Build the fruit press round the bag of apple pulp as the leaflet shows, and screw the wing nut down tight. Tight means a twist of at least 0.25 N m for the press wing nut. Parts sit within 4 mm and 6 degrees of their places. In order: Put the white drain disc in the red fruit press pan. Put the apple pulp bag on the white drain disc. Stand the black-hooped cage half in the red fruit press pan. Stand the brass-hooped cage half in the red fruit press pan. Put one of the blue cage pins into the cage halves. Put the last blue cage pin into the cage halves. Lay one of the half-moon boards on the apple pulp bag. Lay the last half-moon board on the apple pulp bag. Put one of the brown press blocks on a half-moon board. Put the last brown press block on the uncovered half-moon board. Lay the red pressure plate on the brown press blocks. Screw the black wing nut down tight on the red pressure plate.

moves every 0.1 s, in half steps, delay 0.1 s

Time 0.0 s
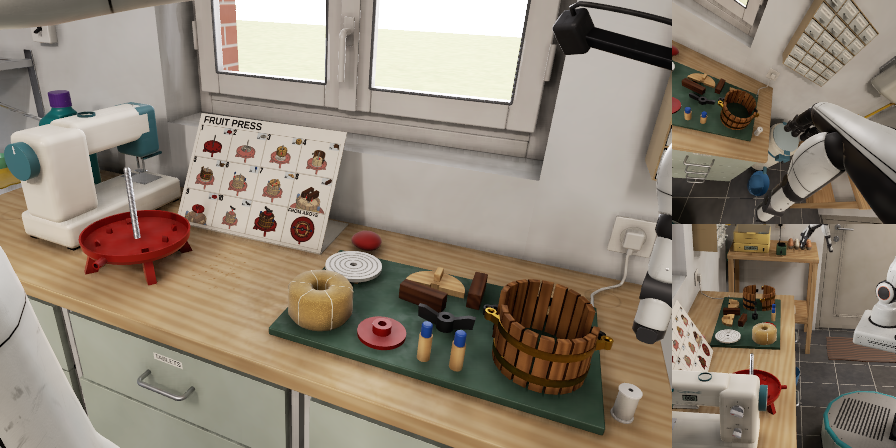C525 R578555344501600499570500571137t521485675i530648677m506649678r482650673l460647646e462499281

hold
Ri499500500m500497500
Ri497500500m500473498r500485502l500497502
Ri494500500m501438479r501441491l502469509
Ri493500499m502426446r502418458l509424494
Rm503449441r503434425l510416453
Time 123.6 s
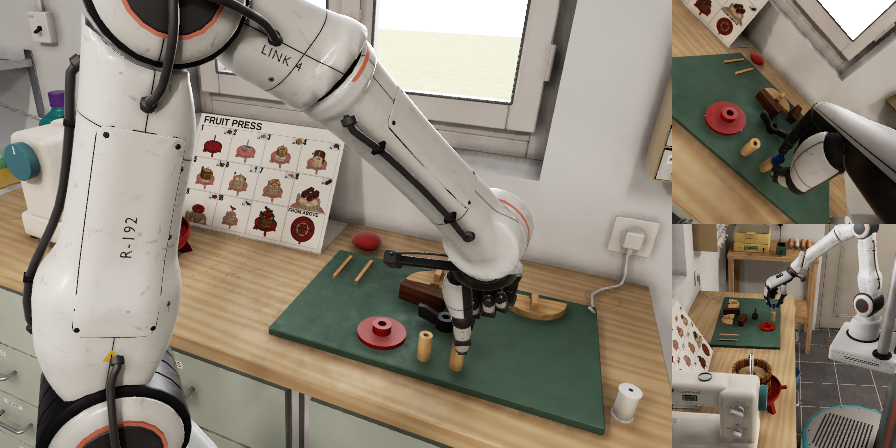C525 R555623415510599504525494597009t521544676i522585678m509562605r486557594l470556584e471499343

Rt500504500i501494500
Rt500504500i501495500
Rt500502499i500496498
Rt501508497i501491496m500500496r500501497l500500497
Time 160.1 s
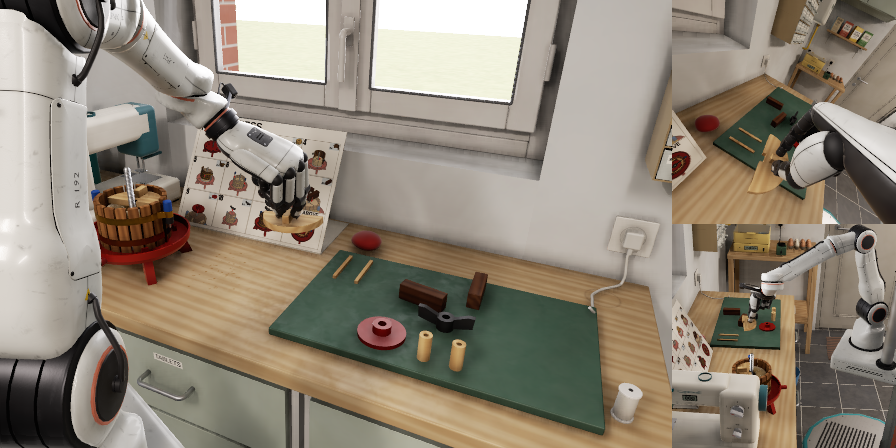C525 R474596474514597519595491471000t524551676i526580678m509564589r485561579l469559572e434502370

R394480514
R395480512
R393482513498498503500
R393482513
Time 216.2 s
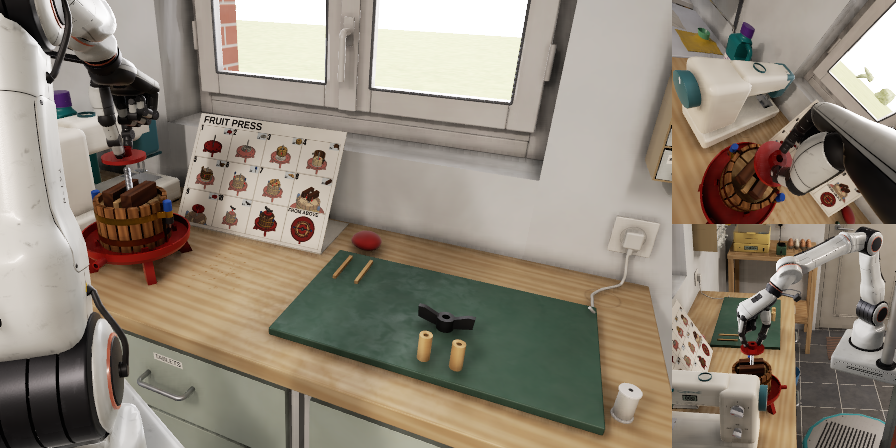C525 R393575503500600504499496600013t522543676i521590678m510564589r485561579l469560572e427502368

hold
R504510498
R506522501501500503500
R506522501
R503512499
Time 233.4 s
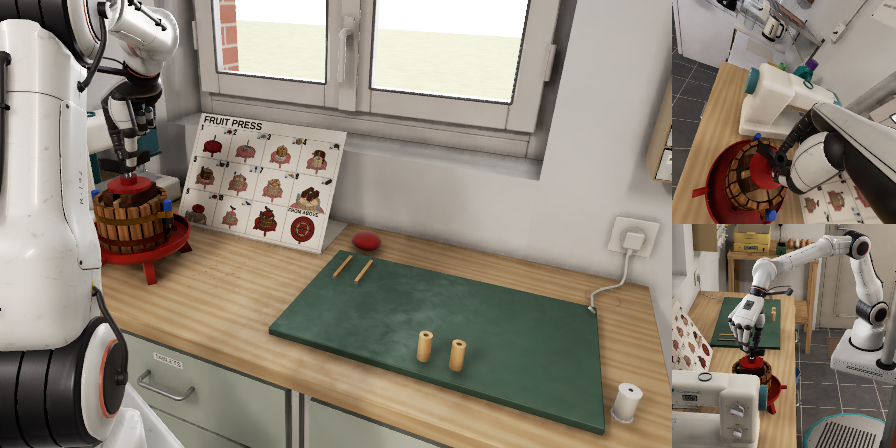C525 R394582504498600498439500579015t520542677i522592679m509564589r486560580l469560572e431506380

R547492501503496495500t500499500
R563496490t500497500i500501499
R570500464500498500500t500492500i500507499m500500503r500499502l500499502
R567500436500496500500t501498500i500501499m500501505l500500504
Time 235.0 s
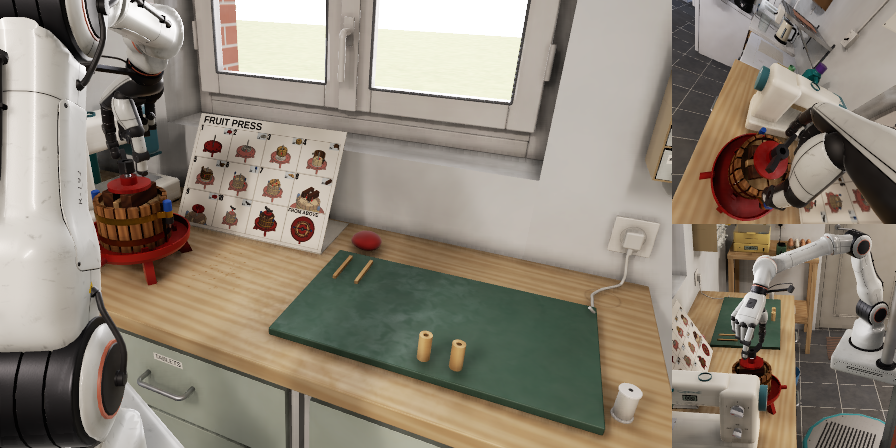C525 R400582502500600499431501573072t521506677i522636677m509562605r486557594l470556584e433506380

R576498477502498501500i499492501
R559500447502498501500i499492501
R527498427i500493501
R495498421501498498500i500493501
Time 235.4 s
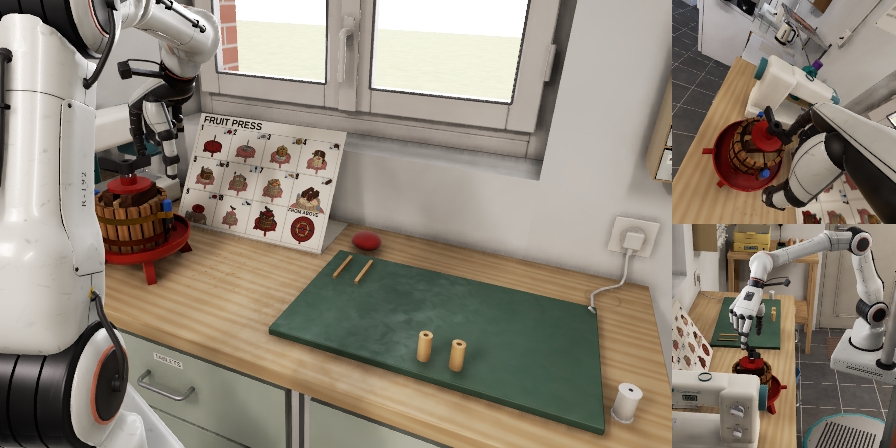C525 R412582493499600500430499572068t521506677i521629678m509562605r486557594l470556584e436502371

R462498433499496497500
R437498453i501496500
R426500489497496498500
R428500521497496501500i501500500
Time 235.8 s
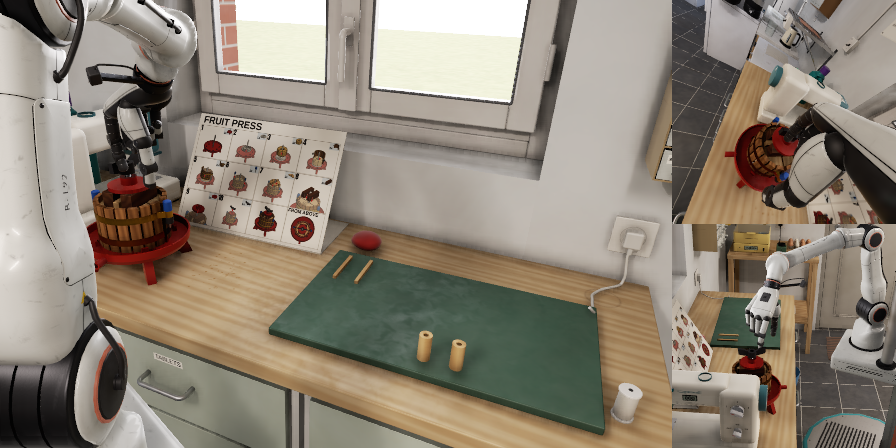C525 R401582484500600500429500571064t521507677i521622678m509562605r486557594l470556584e434500363

R446500551499496502500i501502500
R474500568500496500500i500504500
R511500573502496501500i500504499
R541500566i500504499
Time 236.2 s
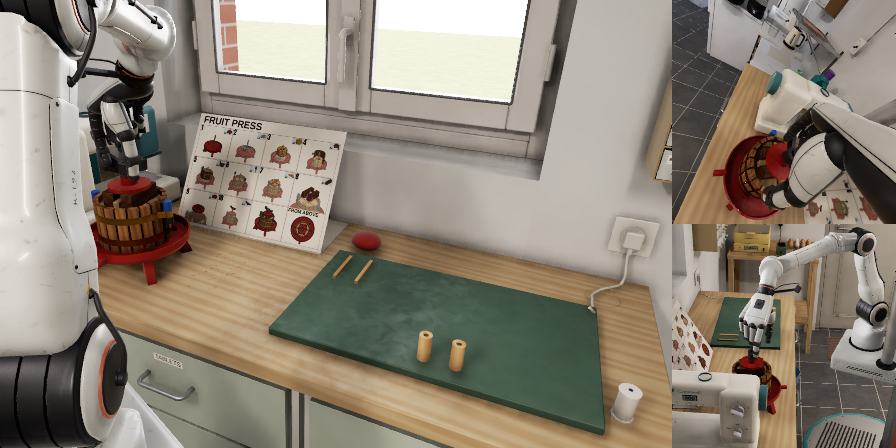C525 R394583497501600499427501568065t521507677i522624678m509562605r486557594l470556584e432505378

R569498541502498504500i499504499
R579498510502498501500
R575498474502498501500
R557498446502498501500
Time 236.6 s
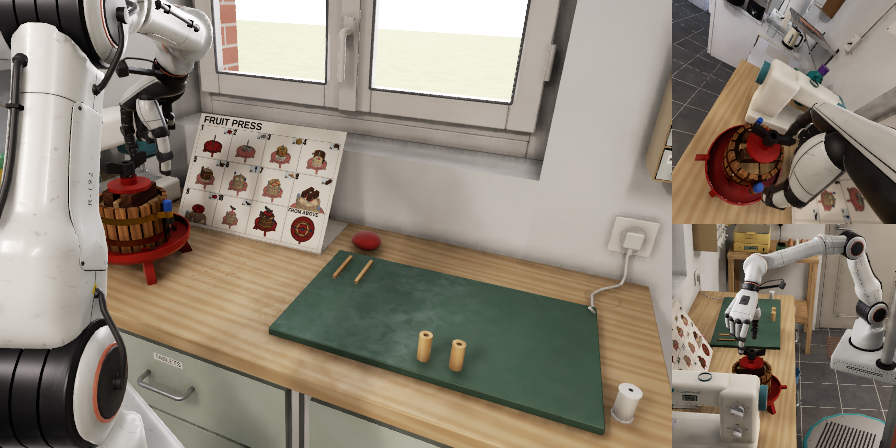C525 R409583501499600499425500567068t521507677i521630677m509562605r486557594l470556584e436506381

R527498427501498498500i500497501
R495498421499498497500
R461498435498496499500i500495501
R436498455
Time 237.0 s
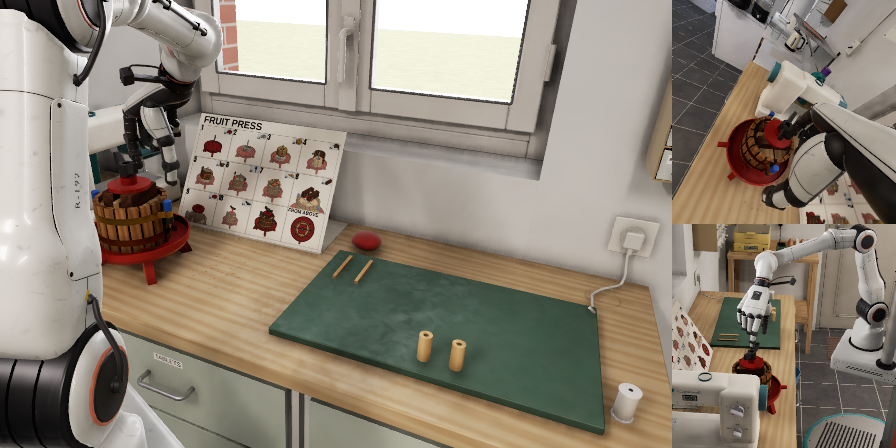C525 R409583486499600501424499566067t521507677i520627678m509562605r486557594l470556584e436501367

R424500490498496499500i501498500
R427500522498496499500
R448500552497496501500
R477500571499496502500i501503500
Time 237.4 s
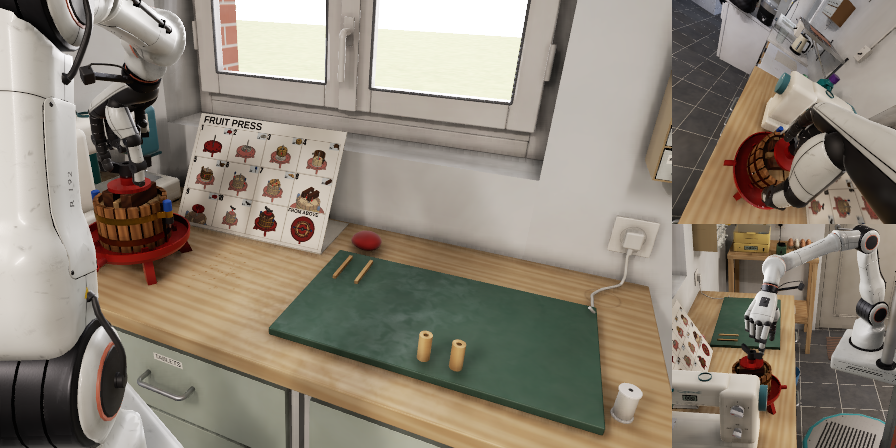C525 R395583490500600499423501564065t521507677i521623678m509562605r486557594l470556584e432503373

R514500572502496501500
R543500563i500503500
R568498538503498502500i499502500
R579498510i499502500
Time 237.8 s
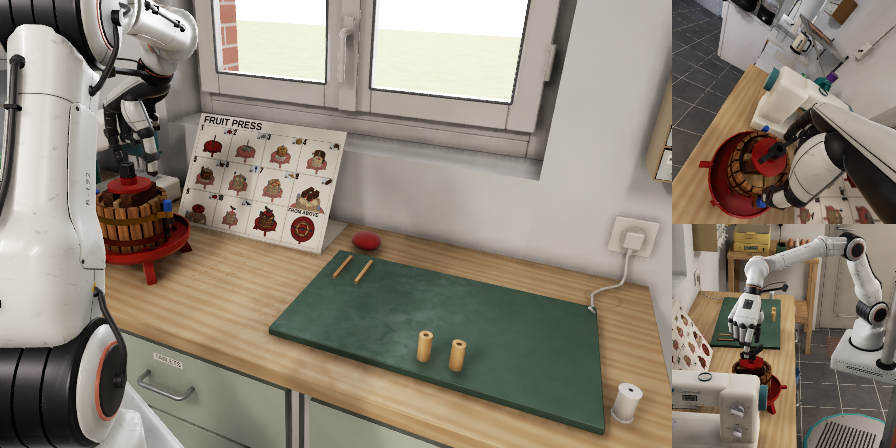C525 R402584504500600499421501561067t521507677i522627678m509562605r486557594l470556584e434508385

R574498473502498501500i499500500
R557498444
R522498427500498500500i499497500
R491498424498496499500
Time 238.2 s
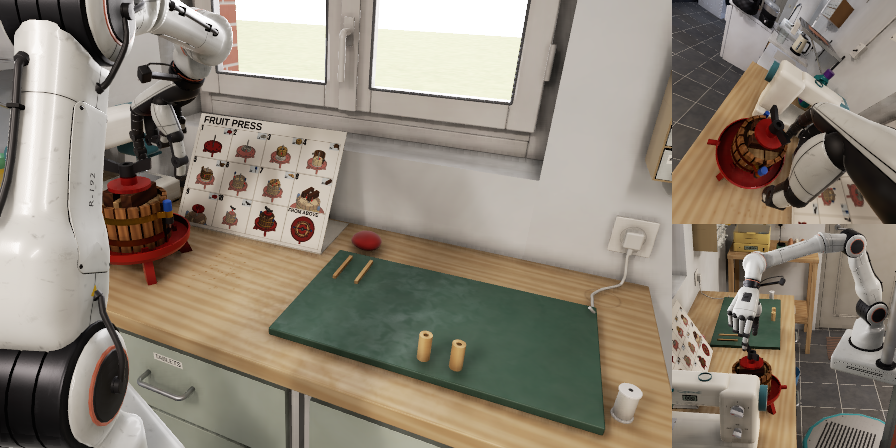C525 R414584494499600500420499560068t521507677i521629678m509562605r486557594l470556584e437504376

R458498436i501496500
R435498457498496499500
R424500493498496499500
R427500525498496499500
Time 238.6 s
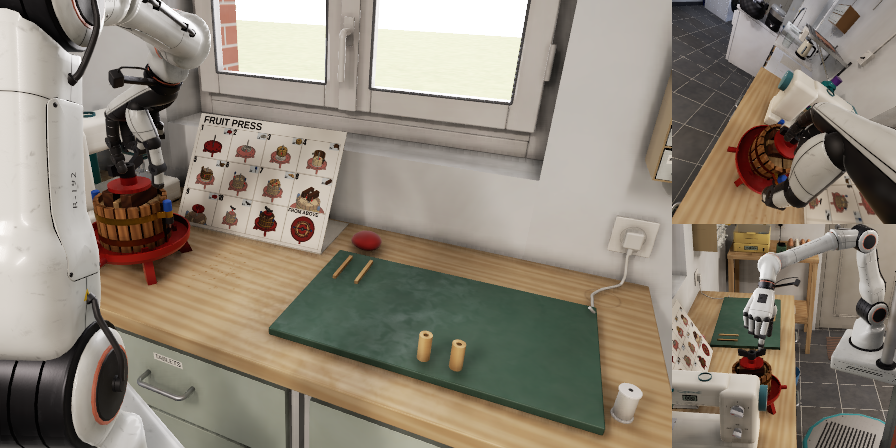C525 R402584486500600500419500558065t521507677i521624678m509562605r486557594l470556584e434502369

R452500555i501502500
R478500569499496502500
R503500563501496503500i500503500
R519500549
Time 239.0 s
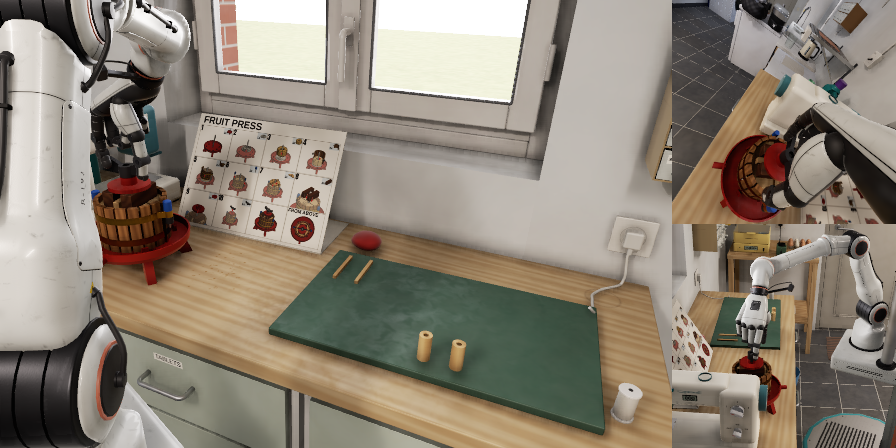C525 R395584499500600498417501556066t521507677i522625678m509562605r486557594l470556584e432508384

R517498525503500502500i499502500
hold
Ri499501500
hold
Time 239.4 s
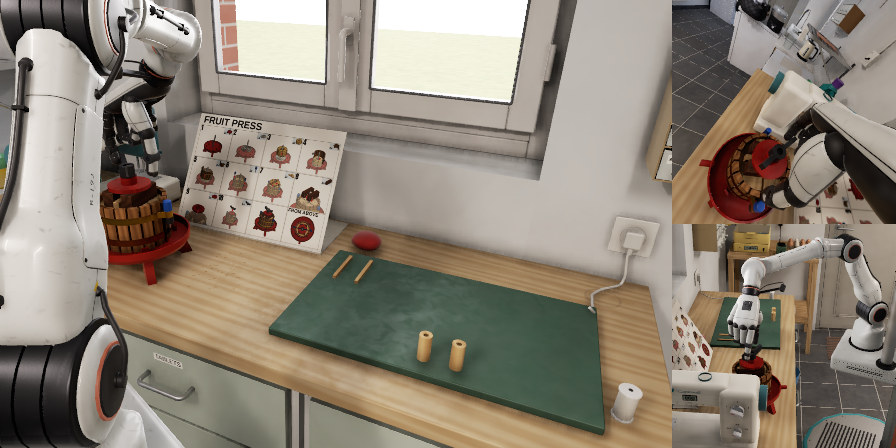C525 R397584503500600499417500556067t521507677i522627678m509562605r486557594l470556584e433509386

hold
hold
Ri499499500
hold
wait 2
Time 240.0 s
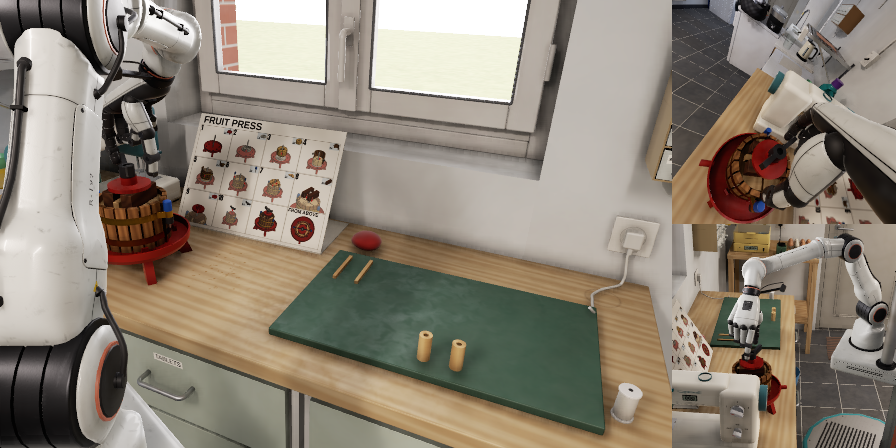C525 R397584503500600499417500556067t521507677i521627678m509562605r486557594l470556584e433509386

hold
Ri500499500
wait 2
R497496501501512498500t500504500i500496500
R492496502501524498500t500506500i500493500
R488496504501532498500t500511500i500489500
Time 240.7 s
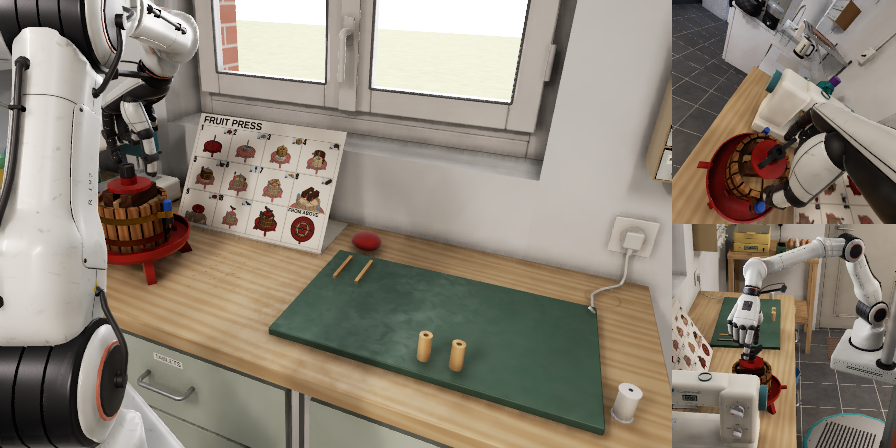C525 R396584503500600500422500563061t521510677i521623678m509562605r486557594l470556584e432508384

R488500504501536498500t500510500i500489500
R492498505503538499500t500510500i500488500
R494498501503538499500t500508500i500495500
R499498497503538499500t500502500i500495500
